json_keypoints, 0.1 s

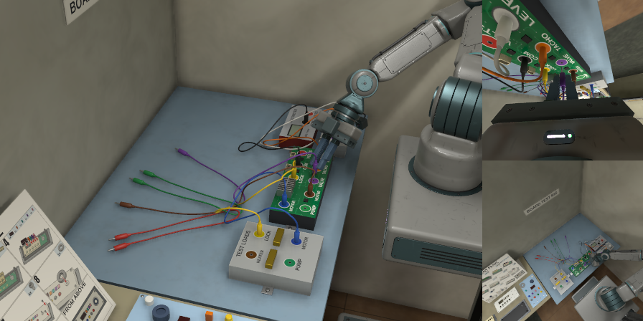R 351 -101 90, 33 56 -76, -86 51 0, 11. Base. Camera 215 1172 1008, 21 -78 -58, -96 -26 1
{"arm": {"points": [311.7, -168.4, 180.8, 364.3, -108.9, 89.6, 337.8, -93.2, 89.7]}, "base": [0.0, 0.0, 0.000]}

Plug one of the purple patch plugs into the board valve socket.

{"arm": {"points": [311.7, -168.5, 181.1, 359.8, -106.2, 89.9, 342.3, -95.9, 90.0]}}
